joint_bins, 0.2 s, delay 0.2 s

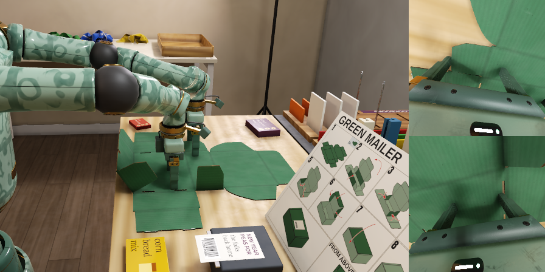R joints 102 8 -114 72 121 -81 90, 554 -35 15, 0 0 -100, -9 -100 0, 95. L joints 91 11 -92 41 116 -95 54, 654 154 16, 0 -2 -100, -9 -100 2, 110. Torso joints 254. Base. Camera 378 -988 542, 24 89 -39, 97 -25 4

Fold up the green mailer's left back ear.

128 128 128 128 128 128 128 221 127 138 140 132 141 127 118 255 128 128 128 128
